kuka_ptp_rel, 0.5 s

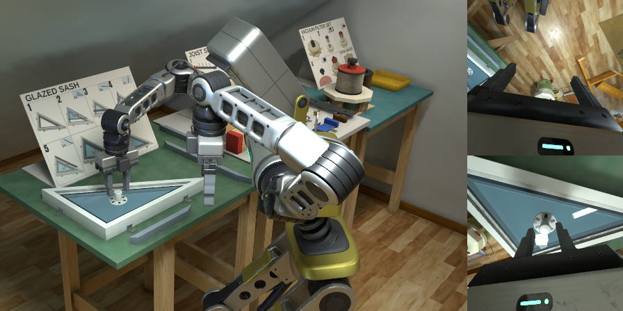R joints 107 37 -110 98 -78 78 112, 459 -156 68, 0 0 -100, -81 -58 0, 42. L joints 10 128 36 122 -32 101 -133, 229 253 319, 0 0 -100, 0 100 0, 110. Torso joints 270. Base. Camera 290 1282 906, -10 -89 -45, -100 8 6

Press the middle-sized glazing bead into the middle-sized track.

R: PTP_REL {A1 5.02, A2 14.09, A3 -0.80, A4 7.44, A5 -0.14, A6 4.32, A7 -7.41}
